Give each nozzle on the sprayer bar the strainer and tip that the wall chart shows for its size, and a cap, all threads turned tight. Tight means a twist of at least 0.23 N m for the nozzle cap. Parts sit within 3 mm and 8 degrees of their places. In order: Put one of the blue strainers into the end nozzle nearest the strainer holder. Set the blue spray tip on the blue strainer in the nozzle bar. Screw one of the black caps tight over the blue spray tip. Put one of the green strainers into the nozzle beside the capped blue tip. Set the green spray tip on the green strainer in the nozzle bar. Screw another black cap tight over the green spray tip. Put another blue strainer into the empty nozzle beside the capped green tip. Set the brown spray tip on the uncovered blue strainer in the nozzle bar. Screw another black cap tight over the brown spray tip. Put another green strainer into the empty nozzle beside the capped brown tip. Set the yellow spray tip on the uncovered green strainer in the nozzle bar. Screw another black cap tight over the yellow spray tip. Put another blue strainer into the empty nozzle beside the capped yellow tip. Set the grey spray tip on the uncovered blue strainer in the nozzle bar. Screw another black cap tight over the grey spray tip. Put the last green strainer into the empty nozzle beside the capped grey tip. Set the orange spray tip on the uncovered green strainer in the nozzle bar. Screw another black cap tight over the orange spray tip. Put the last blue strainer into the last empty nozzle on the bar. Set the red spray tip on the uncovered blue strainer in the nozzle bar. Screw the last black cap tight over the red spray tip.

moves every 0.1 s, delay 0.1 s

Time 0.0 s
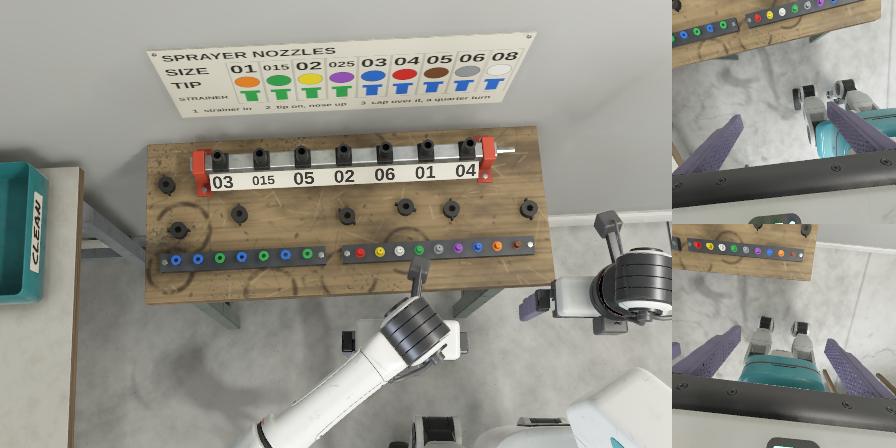C575 R579767282500600500600500498128e652712269 L516773270500600500600500498128e461725223

hold
B500500504
B500500513
B500500525
B500500538
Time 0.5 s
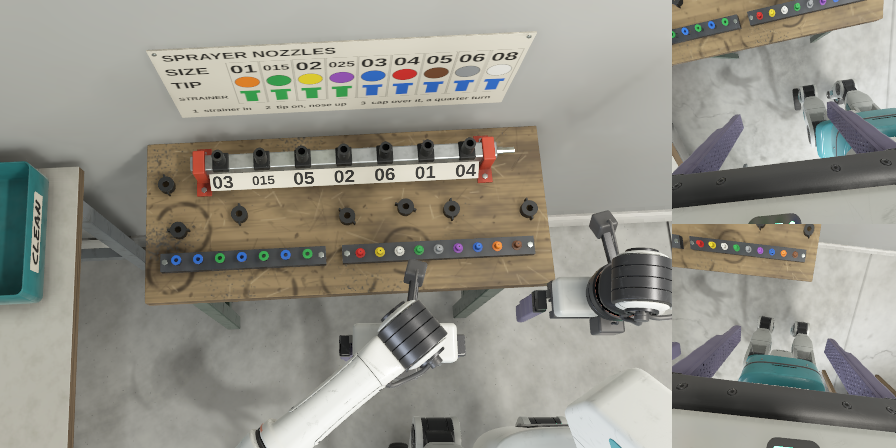C575 R578767282500600500600500500128e651712270 L515773269500600500600500500128e461725221

R499500500 L499500499 B500500549
B500500559
B500500566
B500500572
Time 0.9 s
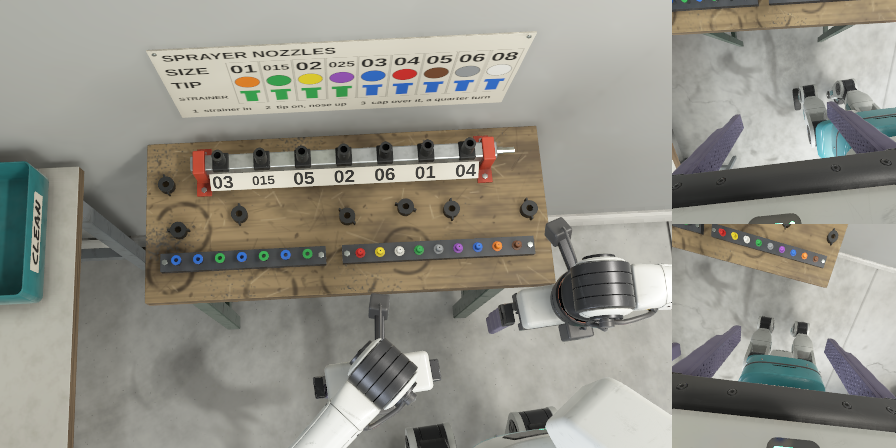C575 R565767280500600500599500516128e641712279 L506773256500600500599500516128e460725203

B500500575
B500500576
B500500574
B500500570
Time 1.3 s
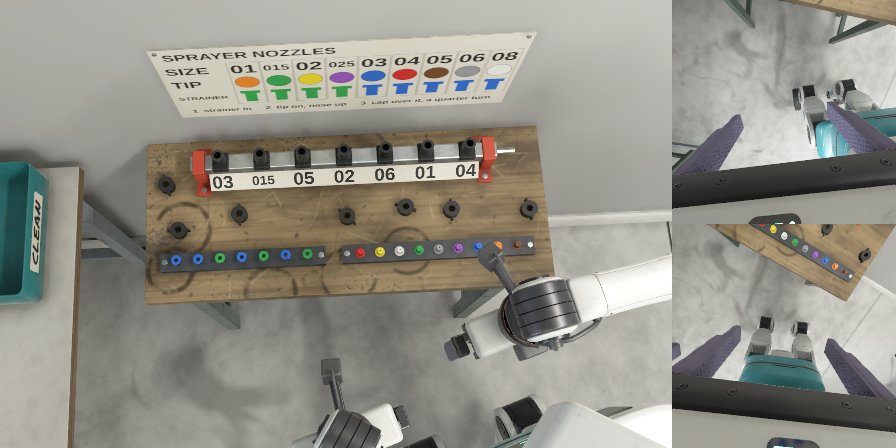C575 R549767274500600500592500538128e623712290 L496773237500600500592500538128e464725175

B500500564
B500500556
B500500547
B500500536
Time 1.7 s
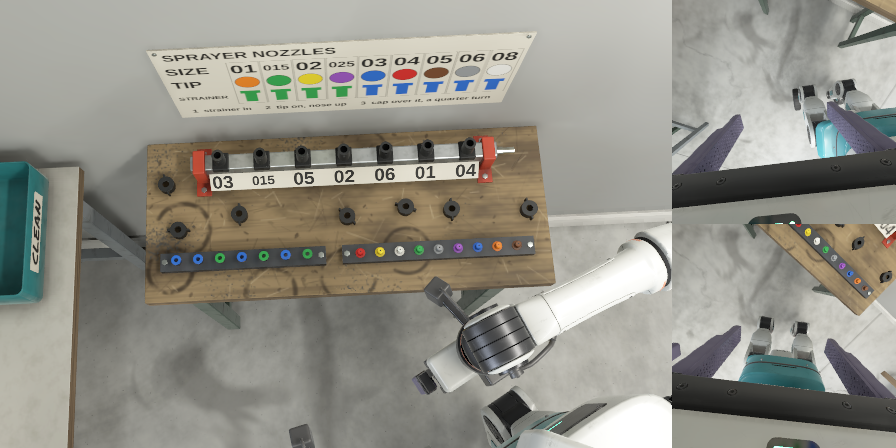C575 R537767266500600500584500555128e606712296 L492773220500600500584500555128e472725152

B500500523
L500500501 B500500510
R501500501 B507500502
B521500500
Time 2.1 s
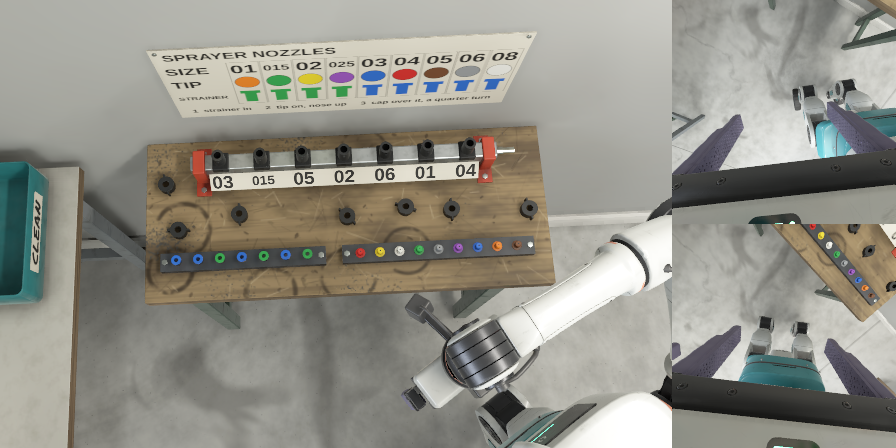C575 R533767263500600500580500560128e599712298 L491773215500600500580500560128e477725144

B536500500
B548500500
B553500500
B551500501
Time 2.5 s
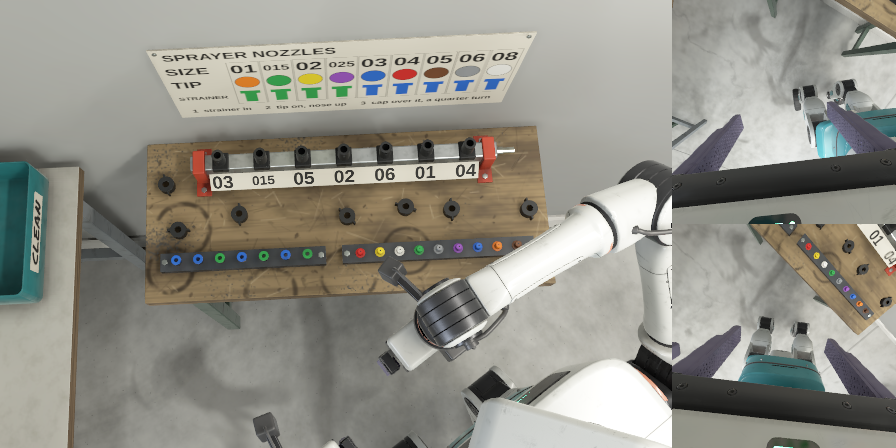C575 R525767274500600500580500560128e591712309 L483773226500600500580500560128e468725155

B542500501
B528500500
hold
B500500494
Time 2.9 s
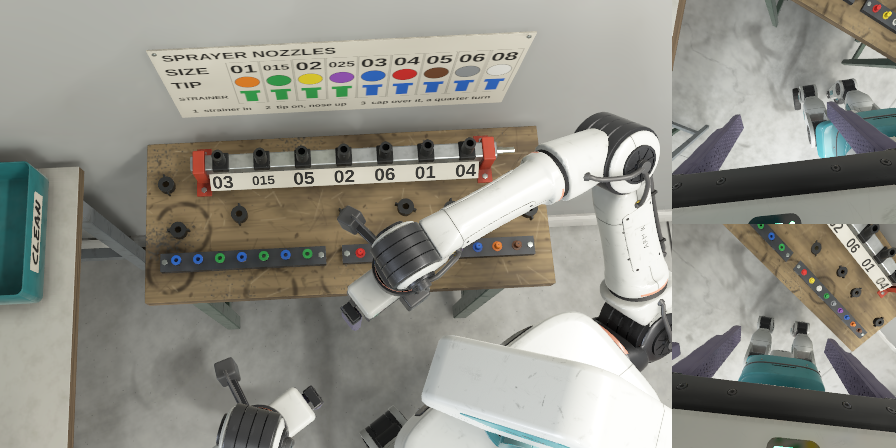C575 R513767291500600499580500560128e580712324 L471773242500600500580500560128e457725170

B498500483
B499500470
L499501503 B500500459
B501500449
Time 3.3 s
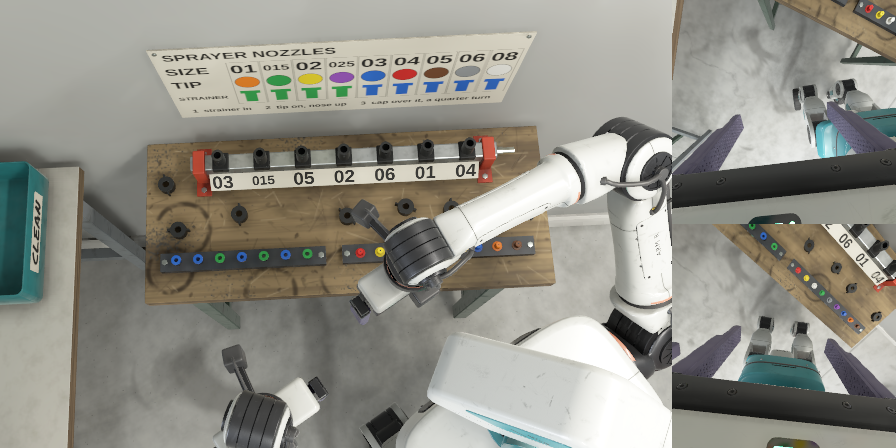C575 R518767293500600500584500555128e584712323 L473773247500600500584500555128e454725175

L501499500 B501500440
B500500433
R501500501 B500500428
L501500500 B500500424
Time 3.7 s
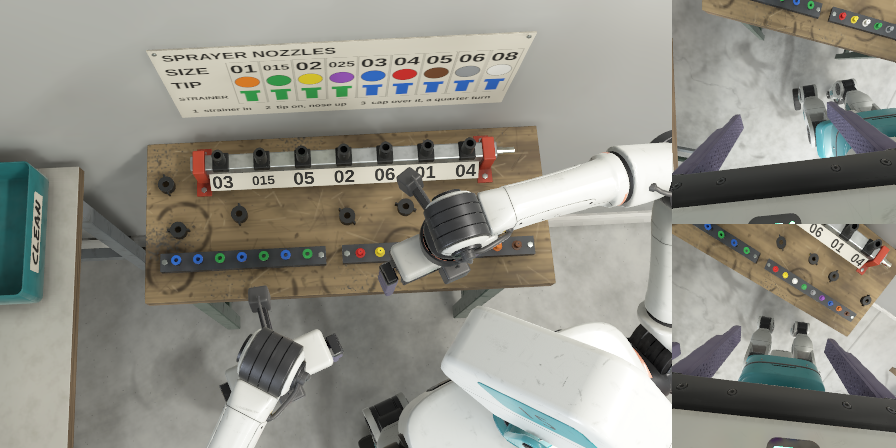C575 R528767299500600500591500540128e600712318 L476773262500600500591500541128e446725196

B500500423
B500500425
B500500428
B500500433
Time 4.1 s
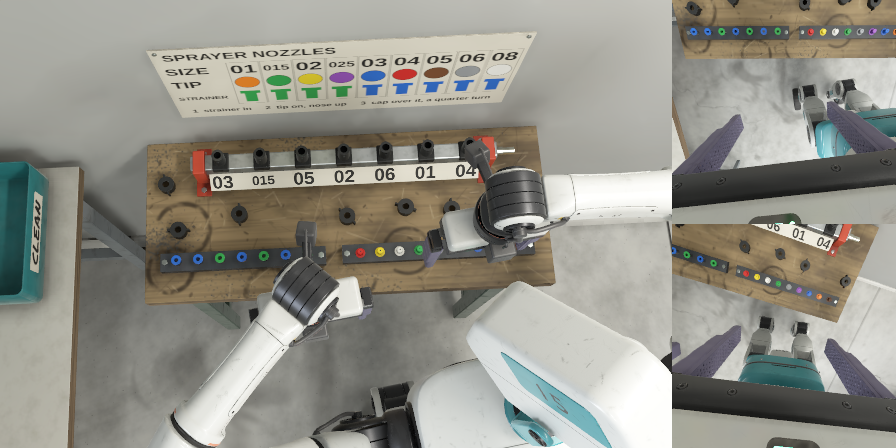C575 R545767306500600500598500518128e619712308 L486773281500600500598500518128e441724224

B500500439
B500500448
B500500458
R499500500 L499500500 B500500470
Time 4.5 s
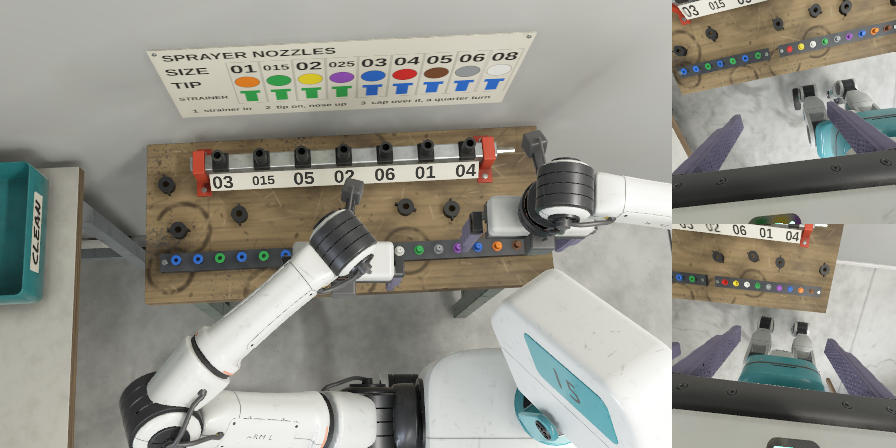C575 R560767309500600500600500498128e632712296 L497773296500600500600500498128e442724247

B500500482
B500500493
R499500500 L499500499
hold
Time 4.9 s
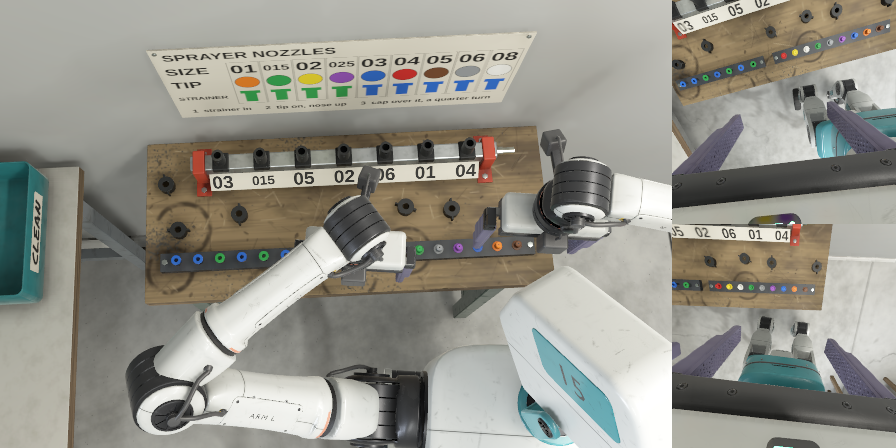C575 R564767309500600500600500493128e636712292 L500773300500600500600500493128e443725255

hold
hold
R500499500 L500499500
R500494500e500494500 L500494500e500494500
R500488500e500487500 L500488500e500487500
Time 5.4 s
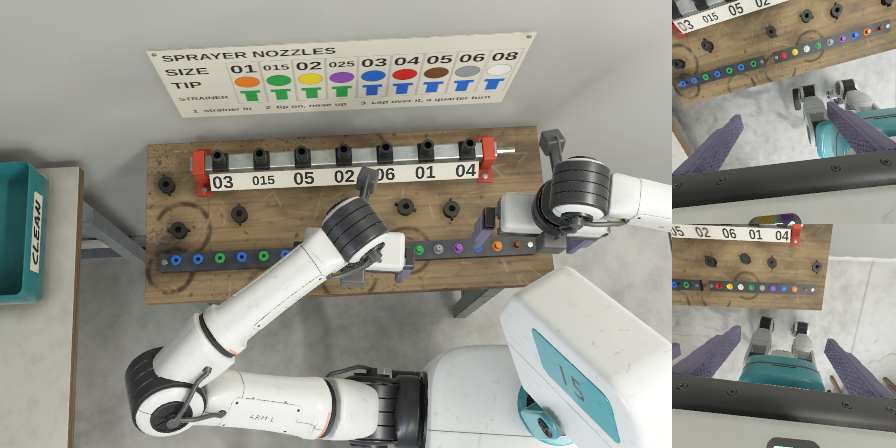C575 R563767309500600500600500493128e635712292 L500773299500600500600500493128e442725255

R500485500e500484500 L500485500e500484500
R500488500e500487500 L500488500e500487500
R500494500 L500494500
hold
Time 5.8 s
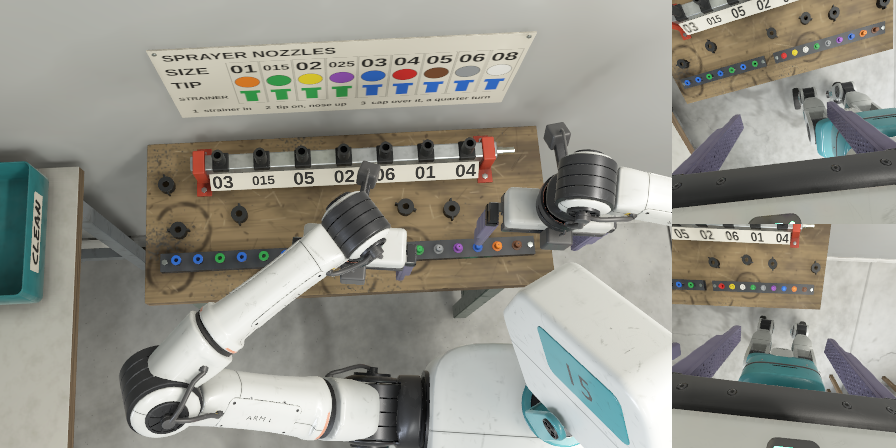C575 R563761309500600500600500493128e635707292 L500767299500600500600500493128e443719255

hold
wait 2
R500500500
L501501500500499499500
L503502499499498498500
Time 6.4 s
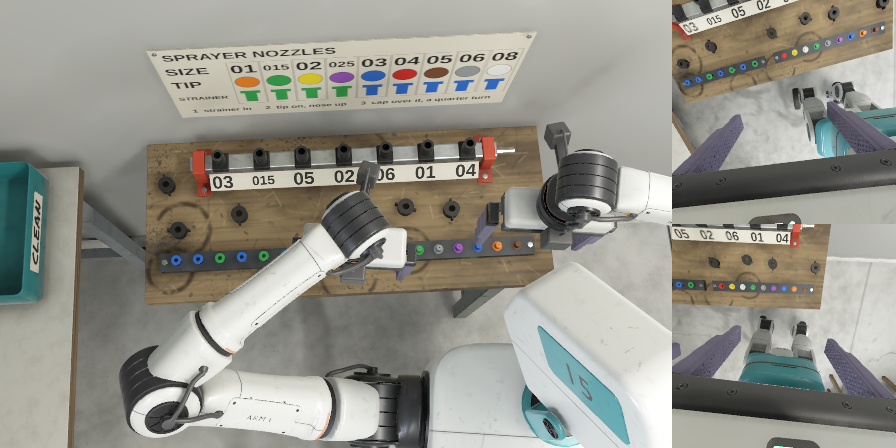C575 R563761309500600500600500493128e636706292 L500767299500600500600500493128e443719255

L506503499498496497500
L508503499498494495500e500499497
L510503498497492493500e500499494
L512504498497491492500e500500494
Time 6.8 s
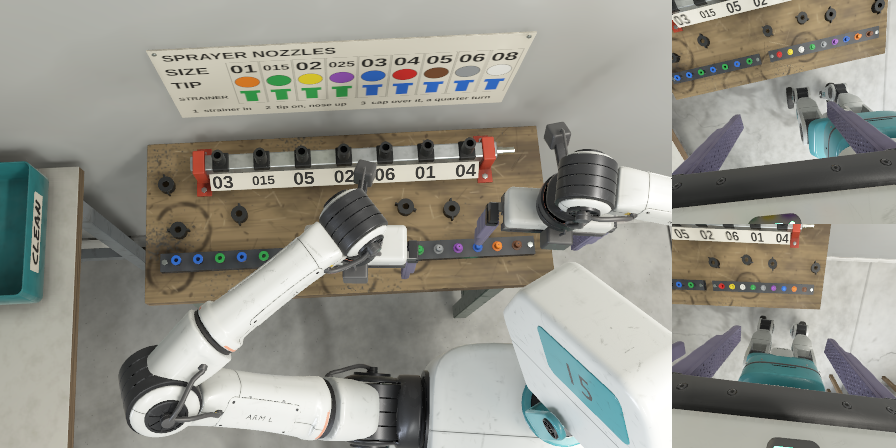C575 R563761309500600500600500493128e636706292 L502768299504600498600496498128e442719254

L514504499496489491500e499501495
L517504499495487489500e499501494
L519503500494485488500e499501493
L520501501493483487500e499502493
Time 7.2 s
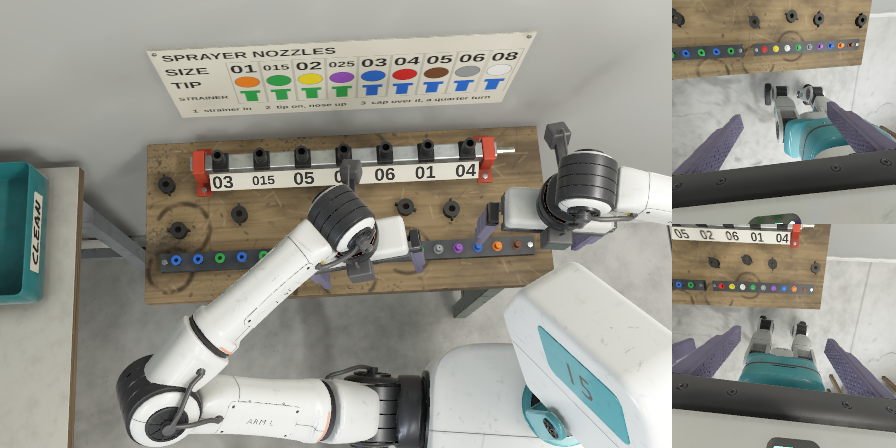C575 R563761309500600500600500493128e636706292 L507770298517598495598484514128e442719252

L521499503492481486500e498502492
L522498505491479484500e498503490
L523495508490476483500e498503489
L522492512489474482500e497504489
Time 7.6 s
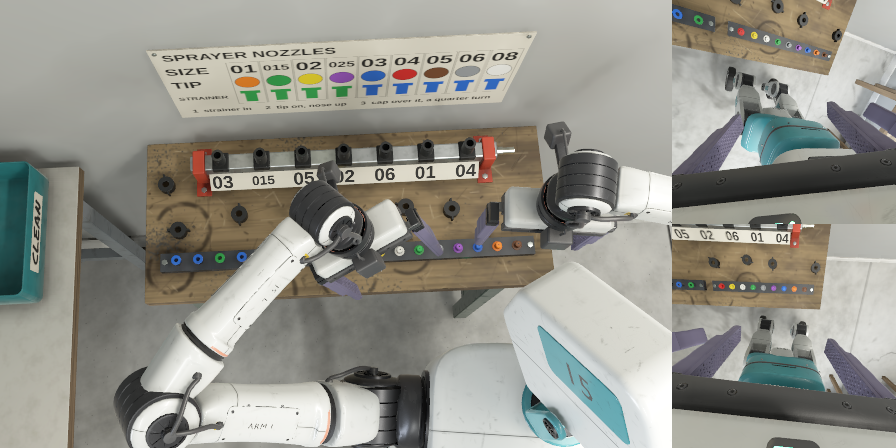C575 R563761309500600500600500493128e636706292 L518770300542590492582466546128e442720248

L520490517488473481500e497504489
L517488521486471479500e497505488
L512485527485469478500e497506487
L507483532483467477500e497507486
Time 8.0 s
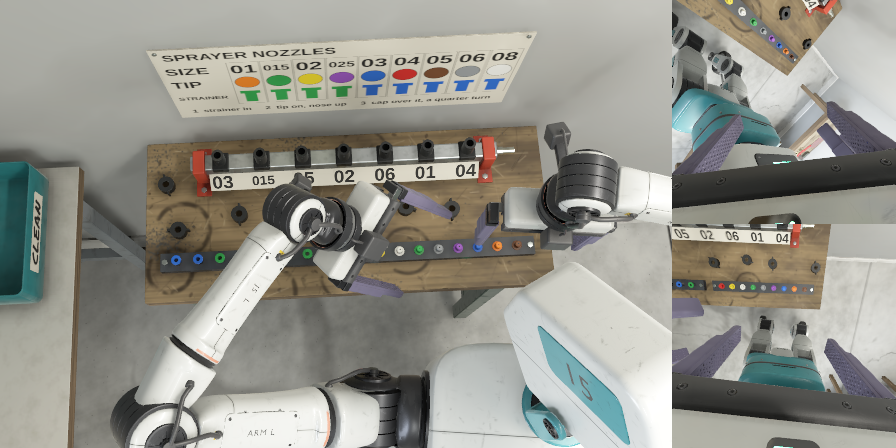C575 R563761309500600500600500493128e636706292 L526766307569573499544459580128e441721243

L500482537482465476500e498507486
L491483542480464475500e498508485
L481485545479464474500
L471489547478463472500
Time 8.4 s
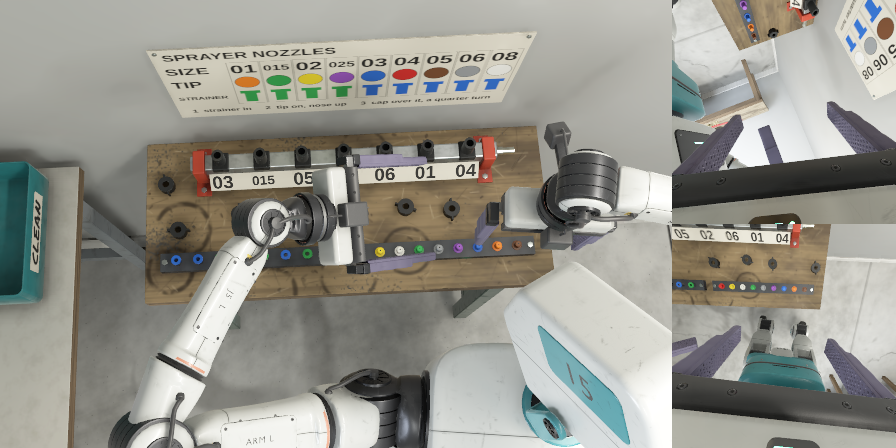C575 R563761309500600500600500493128e636706292 L526758323585547524484480597128e440724237

L461494548477462471500
L450502546475462469500
L441511542474461468500e497513485
L433521536474461467500
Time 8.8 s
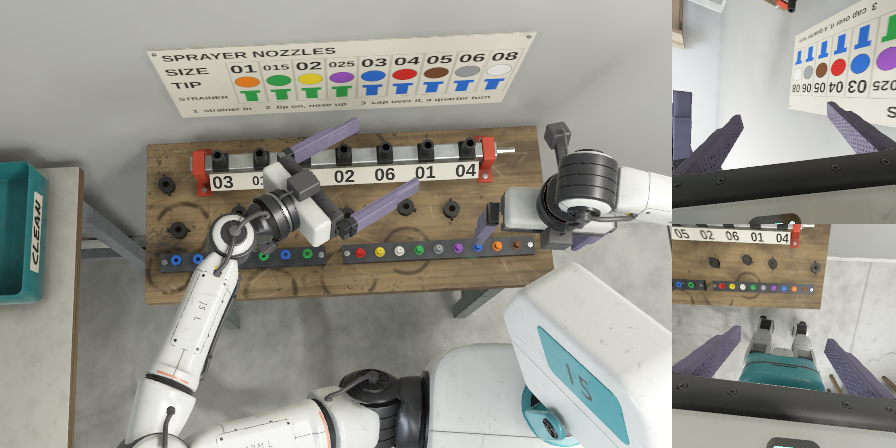C575 R563761309500600500600500493128e636706292 L510755343577524559437531571128e439728231

L428531528474461466500
L424543519473461465500
L423554508473460464500
L423564496472457462500
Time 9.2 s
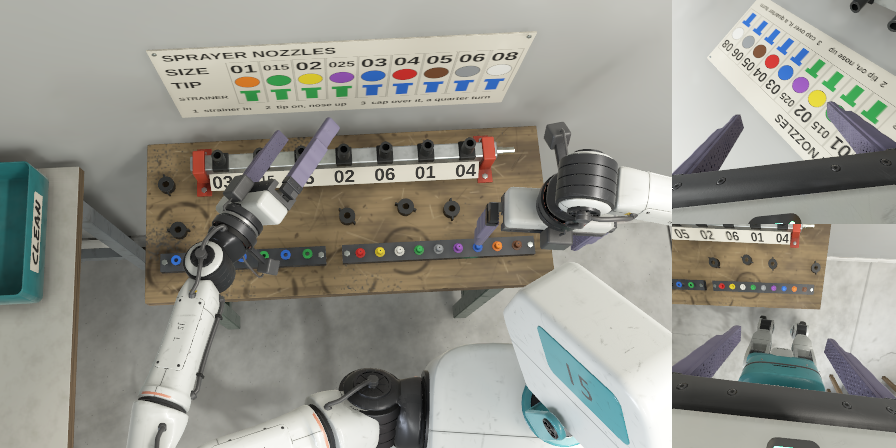C575 R563761309500600500600500493128e636706292 L479769355545521587444582509128e438734225

L429566485473455460500
L440558477476456461500e499520485
L454546474480460465500e501513490
L464534475483463470500e499515493
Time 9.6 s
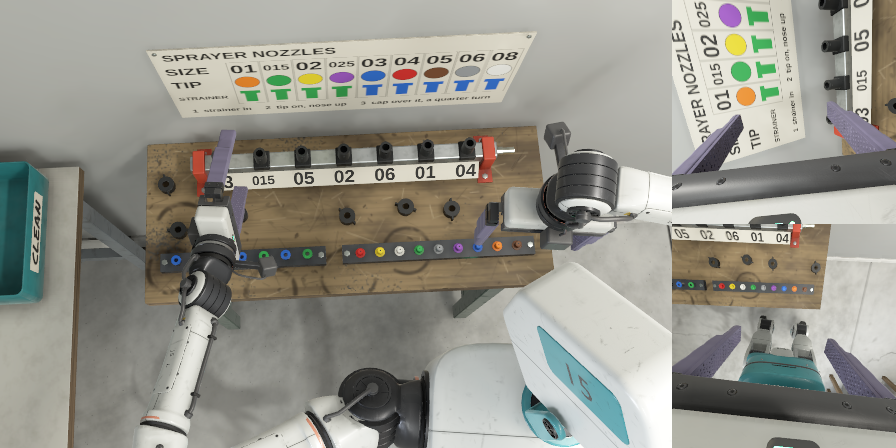C575 R563761309500600500600500493128e636706292 L448796350504543590513589457128e437743218

L474526477485467473500e497519496
L480522478486470476500e495521500
L484519479487472480500e494521504
L488516480487475482500e494518509
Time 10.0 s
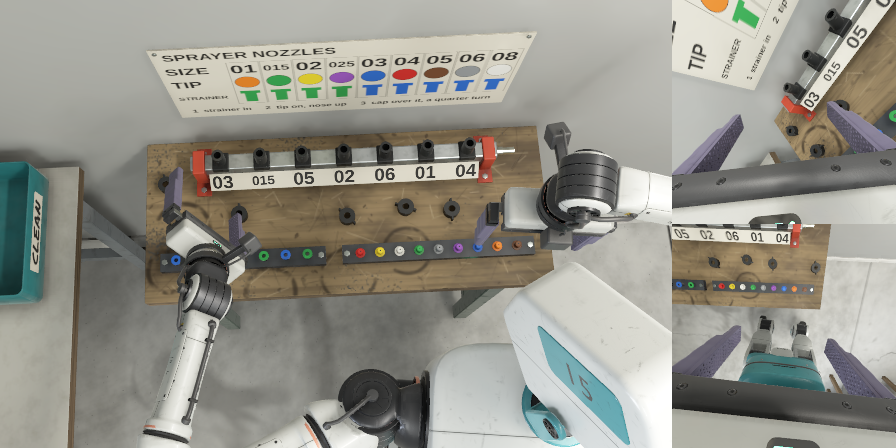C575 R563761309500600500600500493128e636706292 L436808340484565575569561461128e436751216

L491515481487478484500e493518511
L495514483487481486500e492519513
L498513484486484487500e492516518
L501511484486486488500e493513521
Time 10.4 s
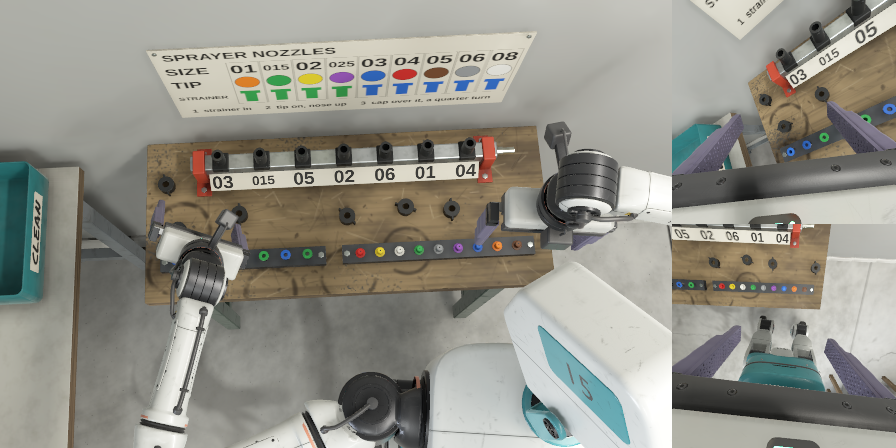C575 R563761309500600500600500493128e636706292 L432815331481581555592535480128e434759220

L504507485486488490500e492512521
L505505486486490491500e494511521
L506502487487492492500e495508521
L507500487487493493500e496507521
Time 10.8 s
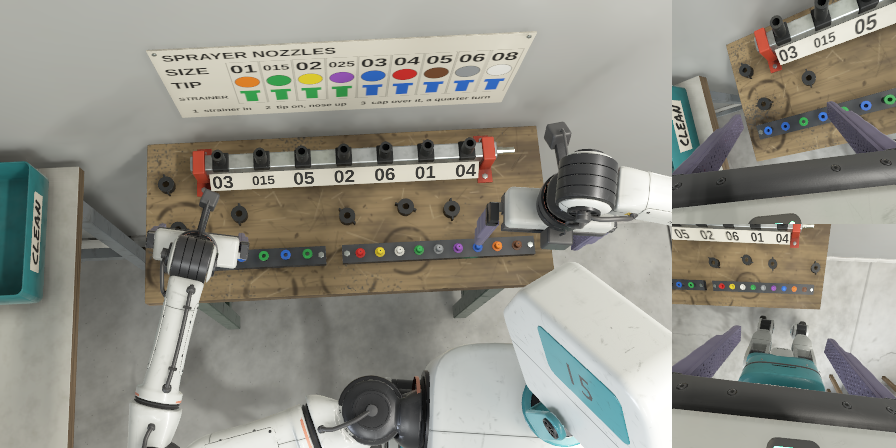C575 R563761309500600500600500493128e636706292 L433818326487592536598518491128e431764228

L507497488488494494500e496503518
L506496489489495495500e497501516
L506495489490496496500e498503516
L505493491491497497500e498503514
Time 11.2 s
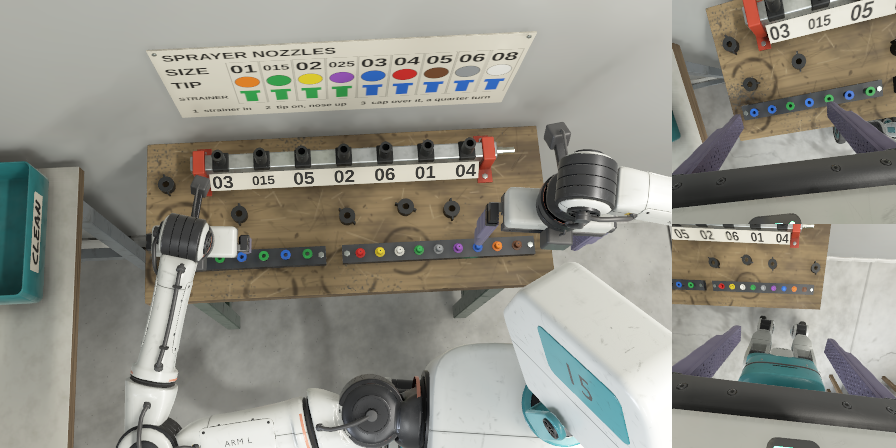C575 R563761309500600500600500493128e636706292 L436817320495599516600505500128e429766236

L504493492492498497500e499502513
L504494493494498498500
L503495494495499499500
L502497495496499499500
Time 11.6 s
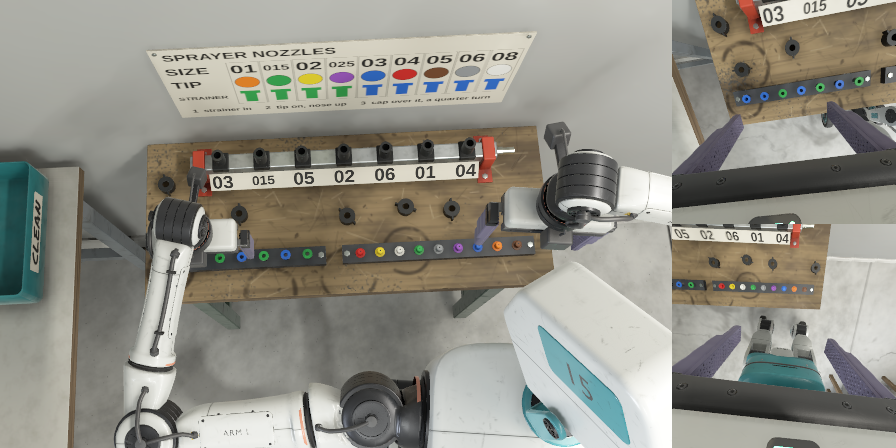C575 R563761309500600500600500493128e636706292 L438815316499600505600501503128e428767242

L501498498
L501499499499500499500
hold
hold
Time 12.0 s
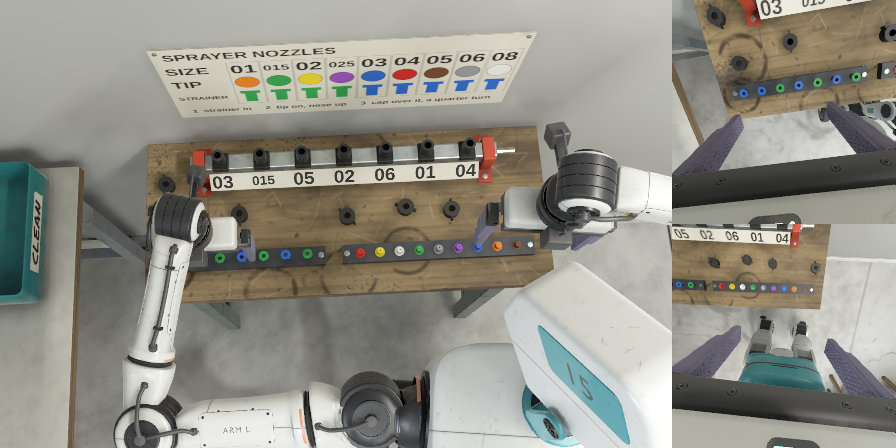C575 R563761309500600500600500493128e636706292 L439813315500600501600500504128e428767243

R509492499 L491499502500500501460
R519482498 L482499504500500501460
R527474497 L475507505500500500460
R532469496 L470518506
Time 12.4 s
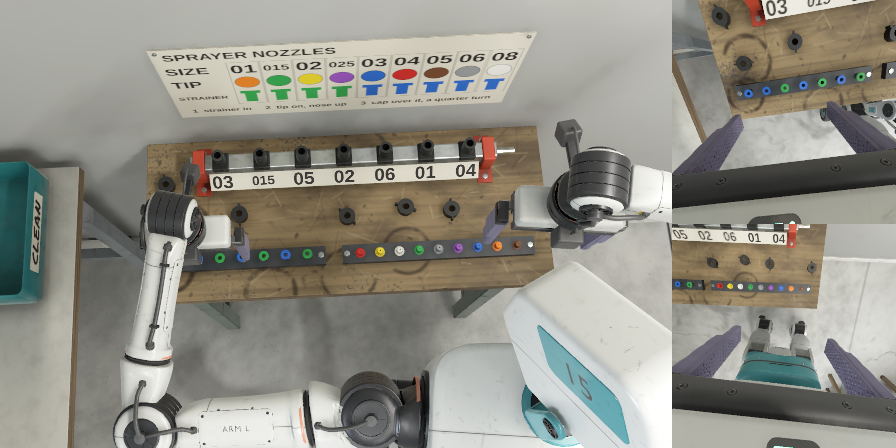C575 R566759309500600500600500493128e639706291 L437813315500600500600500504128e428766243

R536465496 L469527506500500501460
R538463496e521494482 L473531506500500501460
R537466496e517490475 L477533505500500501460
R532470496e512491477 L481534504501500501465
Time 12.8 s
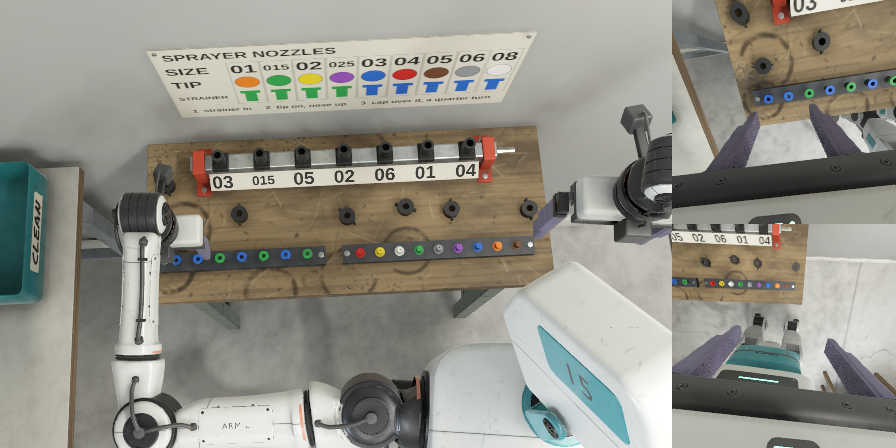C575 R583742307499600500600501493128e649704285 L423824318500600499600500504065e428766244

R525476497e508492481 L487532503
R518483498e504490481 L492528502
R509491499e501492486 L496520501
R503497500 L499513500
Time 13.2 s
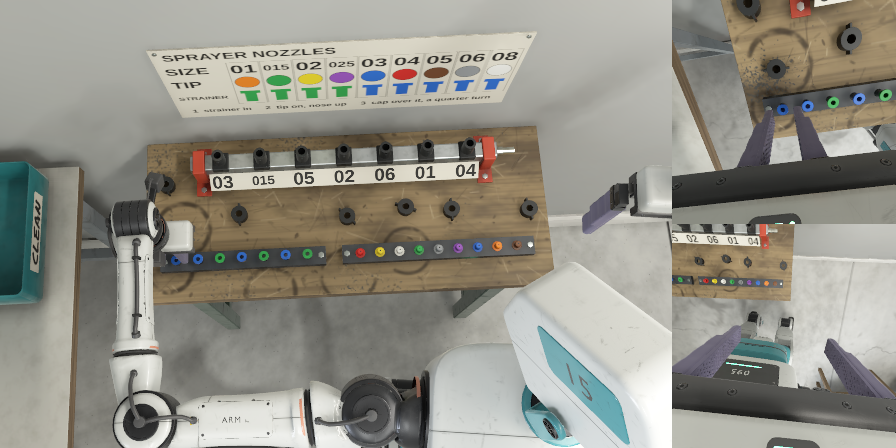C575 R594732306499600500600501494128e653700276 L417837319500600500600500504030e428766245

L500506500
hold
R500500500 L500500500
hold
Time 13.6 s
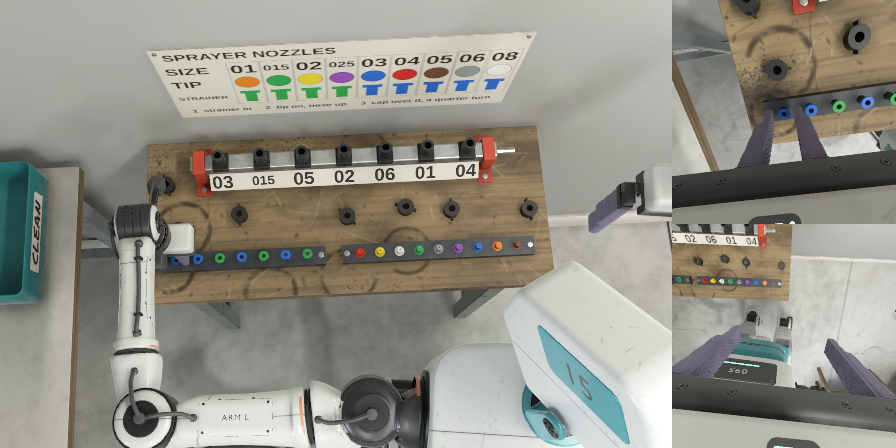C575 R595731306500600500600500493128e653699274 L416841319499600500600501504030e428766245

hold
L500503500
L500506500
L500505500
hold
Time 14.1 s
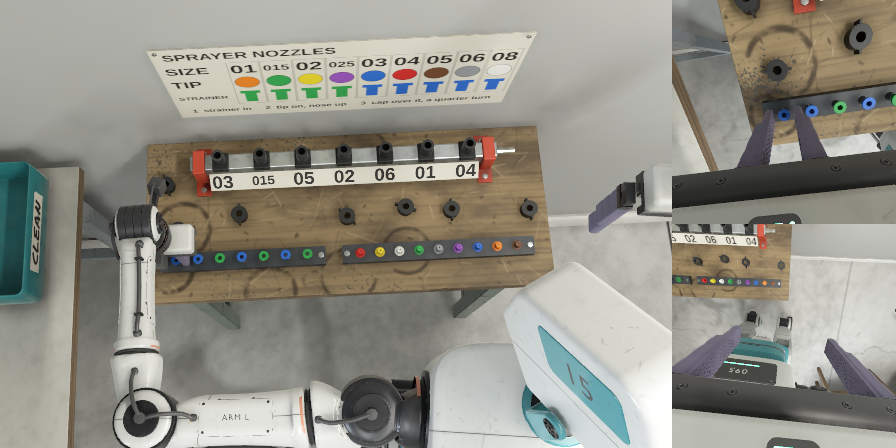C575 R595731306500600500600500493128e653699274 L416842319499600500600501504030e428766245

hold
hold
L500500500500500500485
hold
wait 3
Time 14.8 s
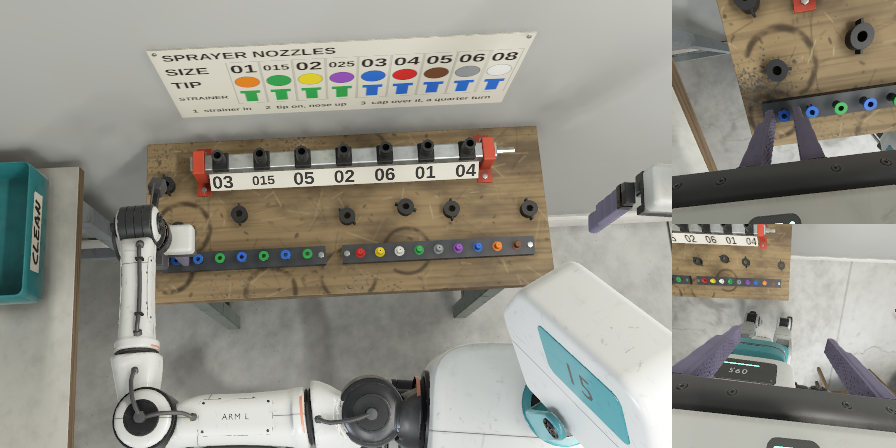C575 R595731306500600500600500493128e653699274 L416843319499600500600501504018e428766245

hold
L500494500500500499496
L500484500
L503475505
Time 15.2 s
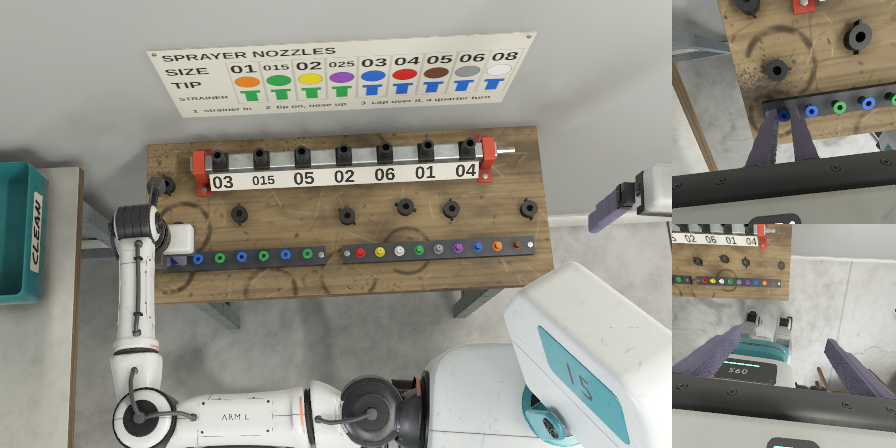C575 R595731306500600500600500493128e653699274 L416842319500600500600500504018e428766245

L508468516
L512467527
L516469535
L518472540
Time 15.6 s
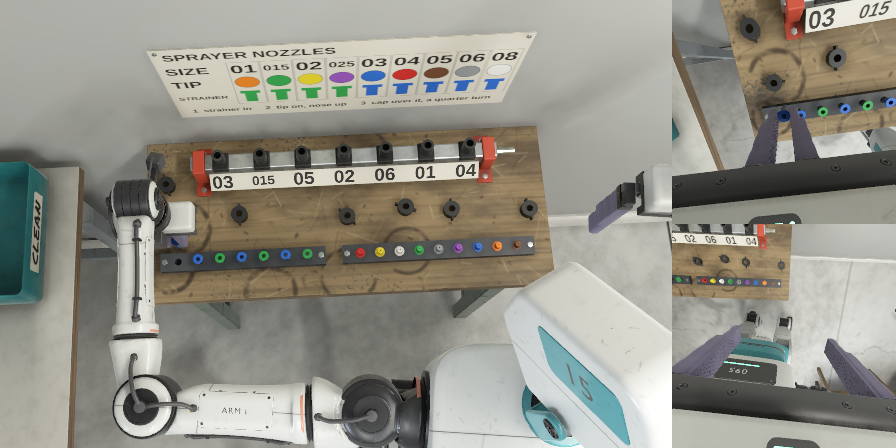C575 R595731306500600500600500493128e653699274 L419829326500600500600500504018e428765251

L519475543
L519478544
L520480544e514487545
L520483544e517485544
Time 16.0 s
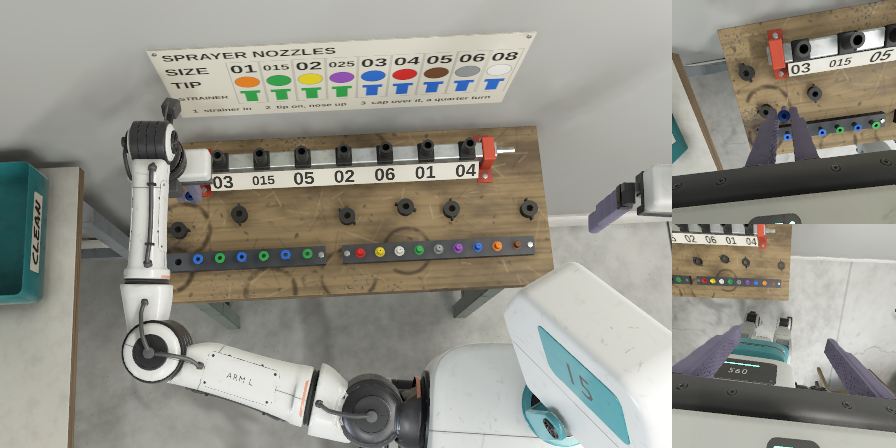C575 R595731306500600500600500493128e653699274 L428817346501600500600499504018e431761270

L519486544
L517495538
L513504528
L507510517
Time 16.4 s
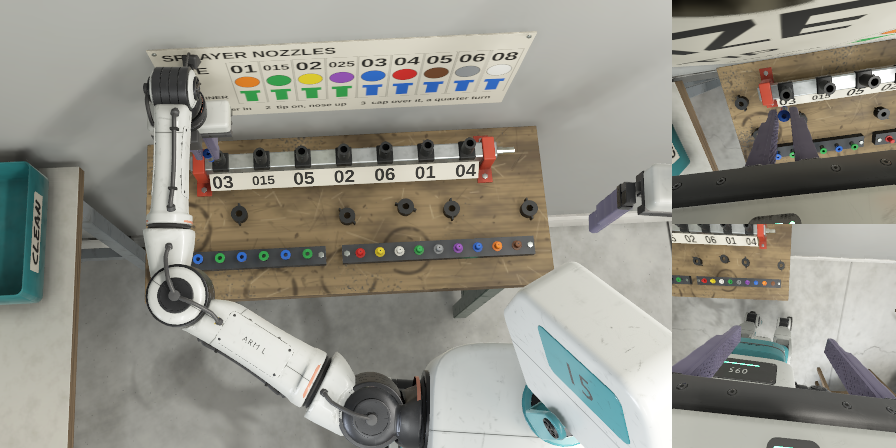C575 R595731306500600500600500493128e653699274 L436813364500600499600500504018e439756288

L503512506
L500509501
hold
hold
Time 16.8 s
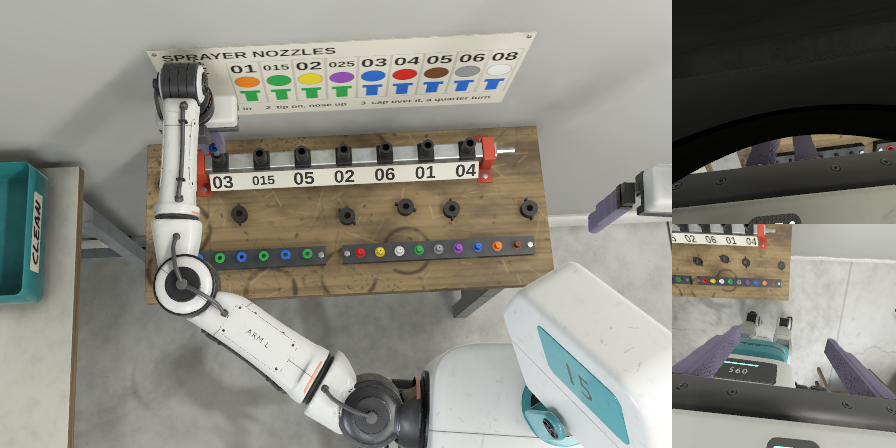C575 R595731306500600500600500493128e653699274 L438816367500600500600500504018e441757292

L500500500
hold
L500502500
L499505499
L499510499
L500515500
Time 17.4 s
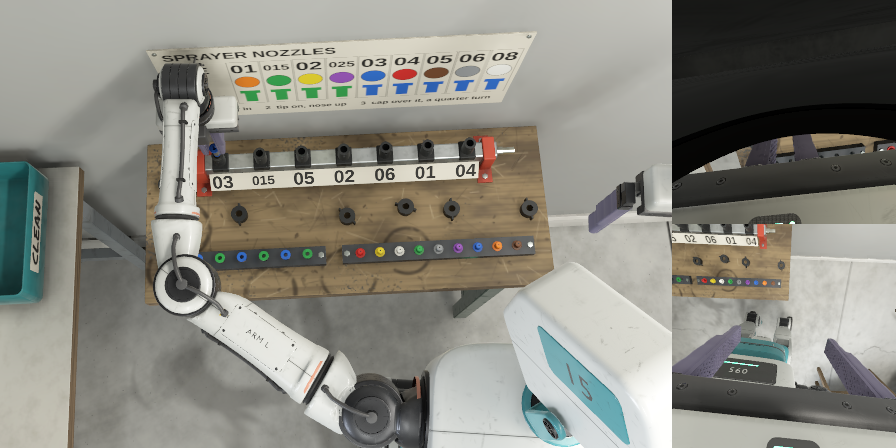C575 R595731306500600500600500493128e653699274 L437817366500600500600500504018e441758292

L500517500
L500517500
L500513500
hold
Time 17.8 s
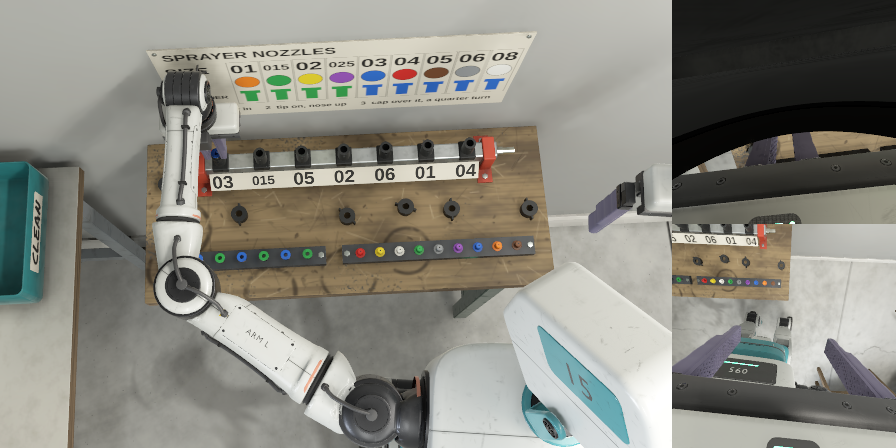C575 R595731306500600500600500493128e653699274 L437824366500600500600500504018e441760291

hold
hold
L500500500500499500510
L500500500500499500508
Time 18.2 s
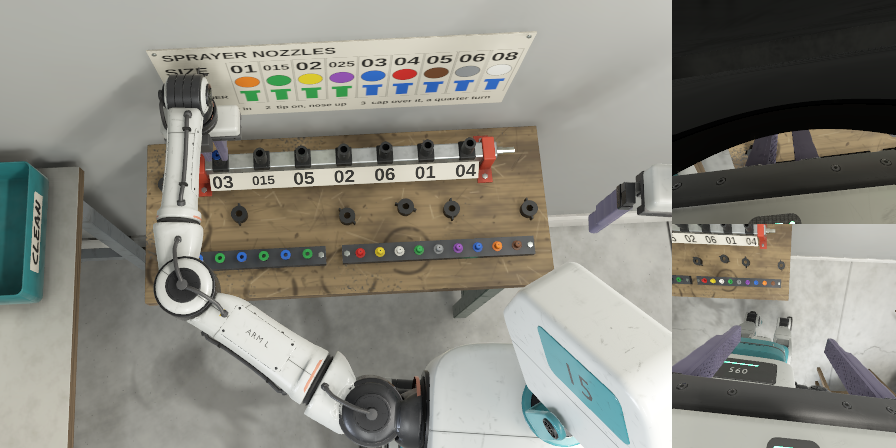C575 R595731306500600500600500493128e653699274 L437826366500600500600500504018e440760291

hold
hold
hold
hold
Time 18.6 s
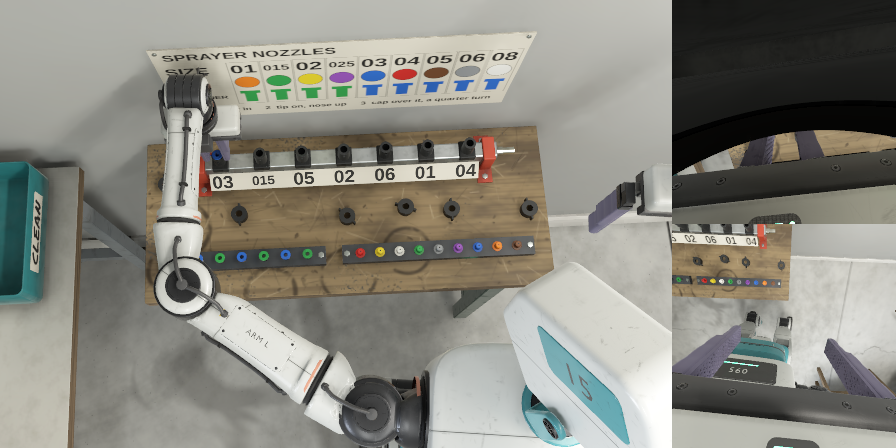C575 R595731306500600500600500493128e653699274 L437826366500600500600500505026e440761291

L500496500
L500490500
L507486498
L520486493
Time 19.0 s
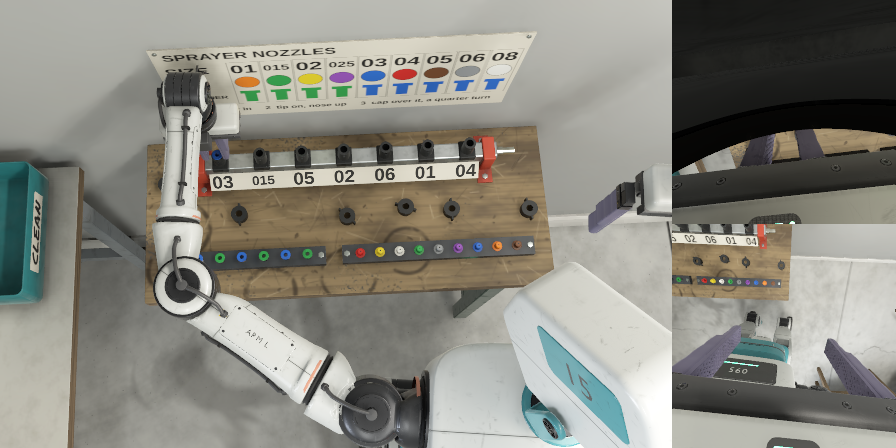C575 R595731306500600500600500493128e653699274 L438823366500600500600500505026e440760291

L533489489e495495492
L545494485499499500500e496495493
L551499482
L553502481499499500500
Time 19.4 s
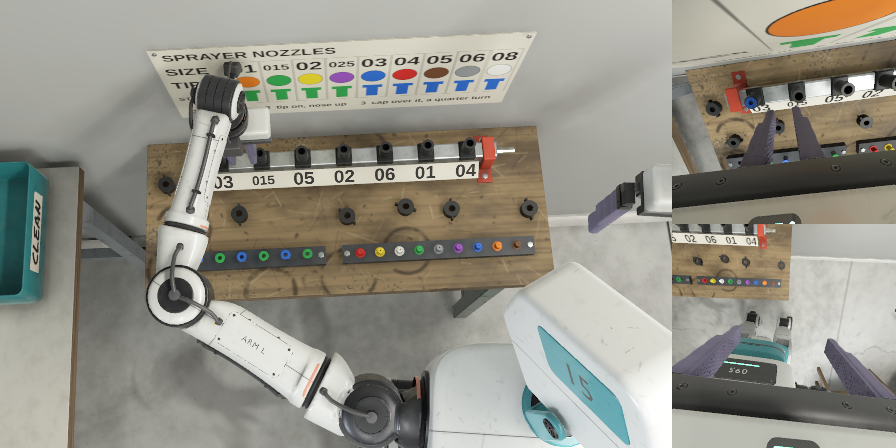C575 R595731306500600500600500493128e653699274 L454819361500600500600500506026e439758288

L553503482
L554504482500499499500
L554505482500499499500
L553506482499499499500e508496512
